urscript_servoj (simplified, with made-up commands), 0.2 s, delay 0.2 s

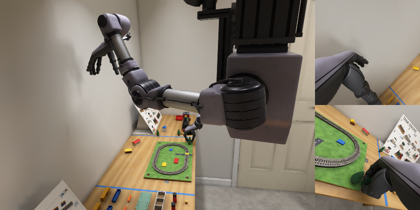R joints -15 49 79 58 -31 -10, 373 -600 888, 0 -1 -100, 100 -5 0, 16, tips 15 31 124, 22 62 126, 5 62 126, -11 40 62, -27 37 57. L joints 80 -22 71 162 115 -172, 623 -33 1485, 0 0 -100, -100 0 0, 96, tips 15 12 123, 26 -105 124, 5 -106 125, -16 -106 122, -40 -102 103. Torso joints 790. Base. Camera 44 719 1606, 38 -87 -30, -92 -39 -5
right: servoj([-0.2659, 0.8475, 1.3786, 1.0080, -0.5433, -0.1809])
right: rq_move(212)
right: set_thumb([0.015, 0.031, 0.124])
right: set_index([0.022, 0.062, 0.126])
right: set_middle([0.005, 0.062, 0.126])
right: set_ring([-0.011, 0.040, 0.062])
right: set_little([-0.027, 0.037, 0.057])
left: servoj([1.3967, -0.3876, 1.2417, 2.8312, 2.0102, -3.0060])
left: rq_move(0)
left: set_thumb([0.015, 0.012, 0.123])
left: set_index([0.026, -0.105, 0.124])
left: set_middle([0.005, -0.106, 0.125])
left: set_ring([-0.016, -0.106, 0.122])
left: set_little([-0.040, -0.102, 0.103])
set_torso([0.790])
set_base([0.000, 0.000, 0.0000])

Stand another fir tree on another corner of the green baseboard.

right: servoj([-0.3571, 0.9778, 1.4878, 1.0707, -0.5273, -0.1125])
right: rq_move(252)
right: set_thumb([0.016, 0.036, 0.123])
right: set_index([0.022, 0.058, 0.125])
right: set_middle([0.005, 0.060, 0.125])
right: set_ring([-0.011, 0.041, 0.060])
right: set_little([-0.027, 0.038, 0.054])
set_base([0.000, 0.000, 0.0002])
